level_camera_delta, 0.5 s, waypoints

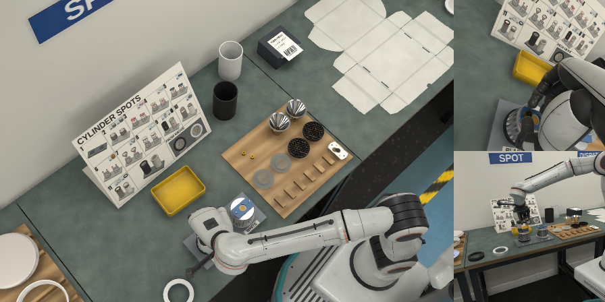R -8 1476 439, 1 100 0, -44 1 90, 7, tips 24 46 154, 25 87 156, 9 62 105, -14 57 94, -31 55 85. Base. Camera 1566, 4 89 45, 100 -4 0

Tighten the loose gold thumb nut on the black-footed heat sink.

R499500501499420501499t500500500i499499500m500500500r500500500l500500500 B500500500
